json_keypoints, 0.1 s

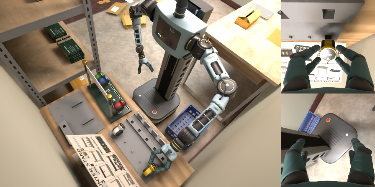R 63 -167 562, 6 61 -79, 63 -64 -45, 112, tips 19 -66 131, 19 66 131, -19 66 131, -19 -66 131. L 631 534 926, 81 1 -59, -2 100 0, 39, tips 19 28 131, 19 -28 131, -19 -28 131, -19 28 131. Base. Camera 860 562 1880, -39 -36 -85, -78 62 9
{"right": {"points": [56.2, -240.3, 657.2, 21.7, -125.2, 591.7, 104.0, -209.3, 532.7], "thumb": [18.6, -66.0, 131.1], "index": [18.6, 65.9, 131.1], "middle": [-18.6, 65.9, 131.1], "ring": [-18.6, -65.9, 131.1]}, "left": {"points": [533.5, 532.3, 996.2, 630.0, 563.3, 925.6, 631.0, 504.2, 925.6], "thumb": [18.9, 27.6, 131.0], "index": [18.6, -27.7, 131.2], "middle": [-18.6, -27.9, 131.2], "ring": [-18.6, 28.2, 131.1]}, "base": [0.0, 0.0, 0.000]}

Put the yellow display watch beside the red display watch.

{"right": {"points": [55.9, -240.2, 657.2, 21.5, -125.1, 591.6, 104.0, -209.2, 532.8], "thumb": [18.6, -65.8, 131.2], "index": [18.6, 65.7, 131.2], "middle": [-18.6, 65.7, 131.2], "ring": [-18.6, -65.7, 131.2]}, "left": {"points": [539.0, 532.5, 991.7, 635.6, 558.7, 921.2, 636.5, 509.8, 921.1], "thumb": [18.9, 22.7, 131.0], "index": [18.6, -22.8, 131.2], "middle": [-18.6, -23.1, 131.2], "ring": [-18.6, 20.4, 131.1]}, "base": [0.2, 0.0, 0.000]}
